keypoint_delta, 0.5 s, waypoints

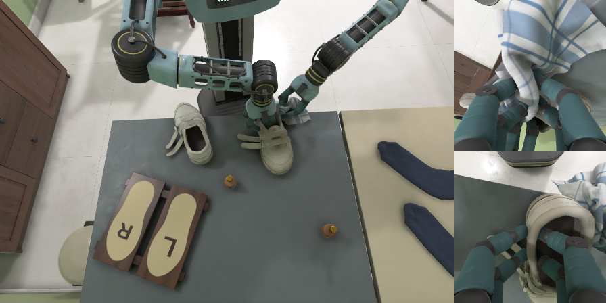R 57 742 414, 0 100 0, 98 0 21, 1, tips 18 -8 129, 19 9 130, -19 6 130, -19 -8 130. L 145 745 458, -51 82 -27, 64 16 -75, 0, tips 20 4 132, 19 -10 133, -19 -1 129, -19 11 134. Base. Camera 795, -6 92 39, 100 6 0

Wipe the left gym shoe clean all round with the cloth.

R500502500505501501497501499t500520489i500467476m500464471r500534476 L505500474501501501501501502t498473482i500541470m500530477r500457468 B500500500
